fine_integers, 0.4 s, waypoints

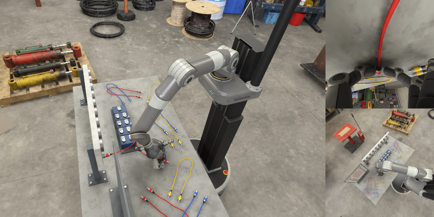R 471 210 850, -51 21 -84, -57 -81 14, 18, tips 0 -22 158, 30 124 157, 0 19 160, -30 124 157. Base. Camera 835 868 1989, -32 -65 -69, -93 37 8
47113,21036,84999,-28154,9618,8852,1782,0,-2183,15786,3035,12430,15730,0,1929,16007,-3034,12447,15726,0,0,0

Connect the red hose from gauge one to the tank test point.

47135,21044,84531,-28156,9623,8759,949,0,-1742,15738,3034,12395,15749,0,1429,16007,-3034,12416,15769,-2,-1,-2
